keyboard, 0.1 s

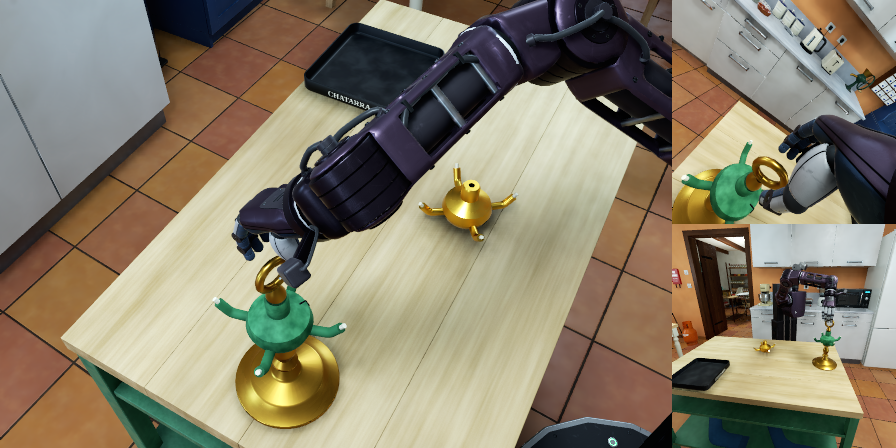R -70 560 406, -1 100 0, -79 0 61, 46, tips 13 11 105, 18 69 106, 3 70 105, -10 70 102, -23 71 92. Base. Camera 836, 0 77 63, 100 1 0

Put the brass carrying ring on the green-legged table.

> x12
